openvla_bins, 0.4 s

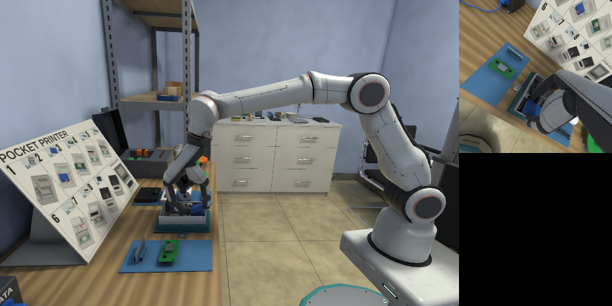R -102 161 720, 33 89 31, -94 33 5, 36, tips 21 37 177, 34 94 178, 9 94 178, -15 60 79, -31 60 72. Camera 426, 4 -95 -30

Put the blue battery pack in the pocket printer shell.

128 122 126 128 128 128 81 128 125 128 128 132 128 128 132 128 128 128 129 128 128 128
